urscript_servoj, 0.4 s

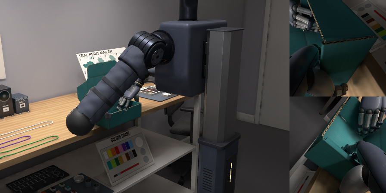R joints 44 44 -64 101 82 -56 -50, 456 -100 873, 8 3 -100, -2 100 3, 96, tips 15 -11 123, 22 108 123, 3 111 124, -13 106 122, -28 103 103. L joints 21 45 -50 117 31 -44 -44, 492 121 888, 69 10 -72, -5 99 9, 39, tips 15 -25 124, 21 -83 125, 4 -76 126, -13 -67 122, -28 -69 109. Torso joints 766. Base. Camera -639 1066 1418, 62 -73 -28, -76 -65 -1
servoj([0.7598, 0.7602, -1.1217, 1.7643, 1.4366, -0.9837, -0.8759]) # right
rq_move(0) # right
set_thumb([0.015, -0.011, 0.123]) # right
set_index([0.022, 0.108, 0.123]) # right
set_middle([0.003, 0.111, 0.124]) # right
set_ring([-0.013, 0.106, 0.122]) # right
set_little([-0.028, 0.103, 0.103]) # right
servoj([0.3735, 0.7839, -0.8763, 2.0469, 0.5359, -0.7678, -0.7752]) # left
rq_move(152) # left
set_thumb([0.015, -0.025, 0.124]) # left
set_index([0.021, -0.083, 0.125]) # left
set_middle([0.004, -0.076, 0.126]) # left
set_ring([-0.013, -0.067, 0.122]) # left
set_little([-0.028, -0.069, 0.109]) # left
set_torso([0.766])
set_base([0.000, 0.000, 0.0000])

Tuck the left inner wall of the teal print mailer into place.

servoj([0.7653, 0.7505, -1.1425, 1.7476, 1.4072, -1.0060, -0.8628]) # right
rq_move(21) # right
set_thumb([0.016, -0.007, 0.124]) # right
set_index([0.021, 0.107, 0.123]) # right
set_middle([0.007, 0.087, 0.127]) # right
set_little([-0.028, 0.104, 0.103]) # right
servoj([0.4026, 0.8378, -0.9014, 2.0225, 0.6674, -0.6703, -0.8494]) # left
rq_move(170) # left
set_thumb([0.015, -0.032, 0.124]) # left
set_index([0.021, -0.082, 0.125]) # left
set_middle([0.004, -0.075, 0.126]) # left
set_ring([-0.012, -0.068, 0.121]) # left
set_little([-0.028, -0.060, 0.109]) # left
set_base([0.000, 0.000, -0.0004])
